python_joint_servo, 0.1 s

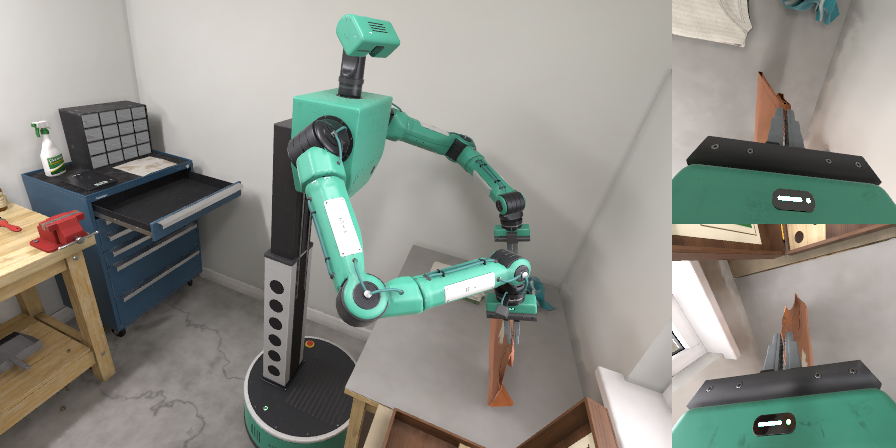R joints 44 35 -50 94 40 -85 -48, 668 -231 1102, 34 0 -94, -94 0 -34, 5. L joints 71 41 -90 93 57 -68 -31, 673 215 1101, 33 1 -94, 94 0 33, 4. Torso joints 921. Base. Camera 461 -1053 1740, -31 83 -47, 91 40 10
right.servo_j([0.767, 0.614, -0.875, 1.648, 0.706, -1.486, -0.836])
right.gripper.move(0.005)
left.servo_j([1.240, 0.708, -1.571, 1.623, 1.001, -1.185, -0.537])
left.gripper.move(0.004)
torso.move(0.921)
base.move(0.000, 0.000, 0.000)

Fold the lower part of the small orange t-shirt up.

right.servo_j([0.694, 0.648, -0.885, 1.718, 0.658, -1.441, -0.792])
right.gripper.move(0.007)
left.servo_j([1.191, 0.739, -1.590, 1.696, 0.910, -1.161, -0.461])
left.gripper.move(0.000)
